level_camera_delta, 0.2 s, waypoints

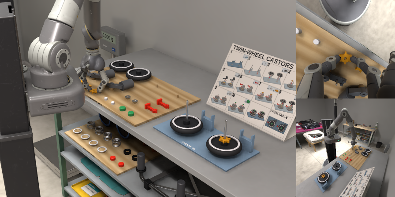R -255 870 1867, -2 100 1, -94 -2 35, 29, tips 0 -28 176, 30 125 157, 0 24 179, -30 124 157. Base. Camera 907, 0 44 90, 100 0 0

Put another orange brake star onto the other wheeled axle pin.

R500500500500500500483t500504500i500500500m500495499r500500500 B500500500
